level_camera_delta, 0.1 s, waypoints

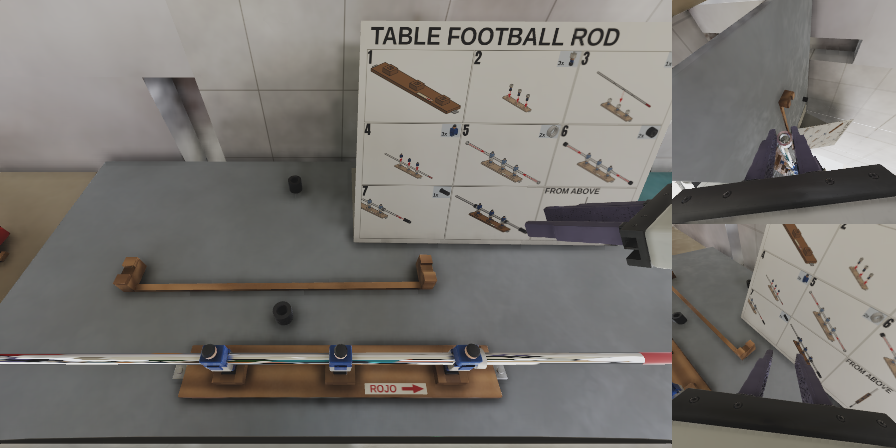R 331 362 288, -40 71 58, 82 0 57, 42. L -542 452 113, 71 35 60, 3 -88 48, 27. Base. Head 0 52. Camera 1349, 0 79 62, 100 0 0

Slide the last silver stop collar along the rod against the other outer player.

R499499499499501501500 L499510495498498499473 B500500499 E500500
